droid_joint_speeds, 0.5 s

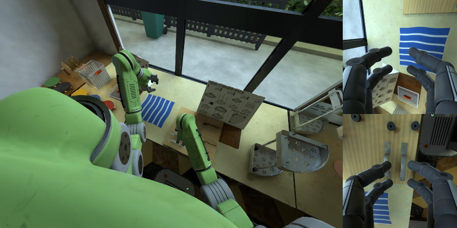R joints -47 -14 48 73 129 132 -6, 365 84 173, 7 0 -100, -100 -7 -7, 26, tips 19 -21 147, 18 21 147, -18 21 147, -18 -21 147. L joints 32 -3 53 91 135 157 94, 512 368 395, 49 -11 -87, -87 -3 -49, 27, tips 18 21 147, 18 -21 147, -18 -21 147, -18 21 147. Torso joints 825. Base. Camera 94 33 898, 47 24 -85, 45 -89 0

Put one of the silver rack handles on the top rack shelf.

[-0.06, 0.26, -0.30, -0.31, 0.32, -0.42, 0.42, 0.79, 0.000, 0.000, 0.000, 0.000, 0.000, 0.000, 0.000, 0.000, 0.000, 0.000, 0.000, 0.000, 0.00, 0.00, 0.00, 0.00, 0.00, 0.00, 0.00, 0.79, 0.000, 0.000, 0.000, 0.000, 0.000, 0.000, 0.000, 0.000, 0.000, 0.000, 0.000, 0.000, 0.000, 0.000, 0.000, 0.000]
